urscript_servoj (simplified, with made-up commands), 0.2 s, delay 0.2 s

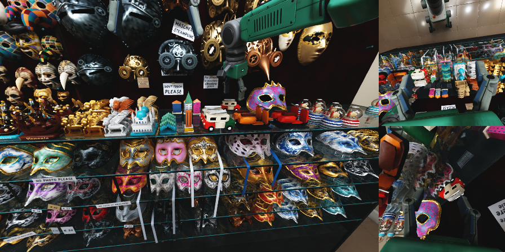R joints 144 8 23 61 -38 -76 90, 649 -296 1224, 28 -23 -93, 92 34 20, 72. L joints 156 -8 54 50 -16 -109 48, 401 -10 1374, 0 0 -100, 0 100 0, 116. Torso joints 285. Base. Camera 135 -17 1323, 90 -15 -41, -17 -99 0
right: servoj([2.5151, 0.1398, 0.4100, 1.0615, -0.6618, -1.3215, 1.5772])
right: rq_move(96)
left: servoj([2.7237, -0.1362, 0.9411, 0.8694, -0.2749, -1.9005, 0.8320])
left: rq_move(0)
set_torso([0.285])
set_base([0.000, 0.000, 0.0000])

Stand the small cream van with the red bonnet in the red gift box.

right: servoj([2.5435, 0.1978, 0.4707, 1.1473, -0.7691, -1.2431, 1.3313])
right: rq_move(82)
left: servoj([2.7237, -0.1358, 0.9410, 0.8702, -0.2751, -1.9000, 0.8319])
